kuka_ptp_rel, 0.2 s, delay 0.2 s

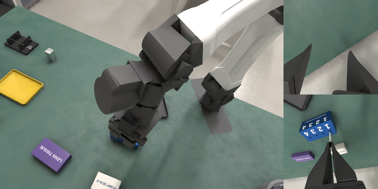R joints 19 -8 120 50 83 -25, 317 -211 937, 25 21 -94, -70 71 -3, 5. L joints 11 26 73 83 87 12, 387 218 967, -5 -4 -100, -1 100 -4, 75. Camera 382 -18 1409, -17 -52 -84, -98 19 8

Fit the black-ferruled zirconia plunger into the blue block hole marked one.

R: PTP_REL {A1 0.00, A2 1.00, A3 -0.01, A4 -0.05, A5 -0.04, A6 0.00}
R: GRIP(0.0)
